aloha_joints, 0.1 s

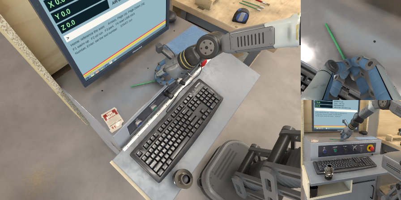R joints -14 61 63 27 20 99, 634 187 991, 55 30 -78, -17 -87 -45, 0, tips 0 -5 123, 9 0 124, 0 5 124, -11 0 121. Torso joints 319. Camera 392 498 1498, 34 -37 -86, -75 -66 -1
[-0.238, 1.066, 1.093, 0.471, 0.355, 1.736, 0.00, 0.000, -0.005, 0.123, 0.009, 0.000, 0.124, 0.000, 0.005, 0.124, -0.011, 0.000, 0.121, 0.319]

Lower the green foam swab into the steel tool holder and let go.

[-0.237, 1.040, 1.130, 0.233, 0.339, 2.042, 0.00, 0.000, 0.001, 0.121, 0.003, 0.000, 0.120, 0.000, -0.002, 0.120, -0.011, 0.000, 0.121, 0.319]
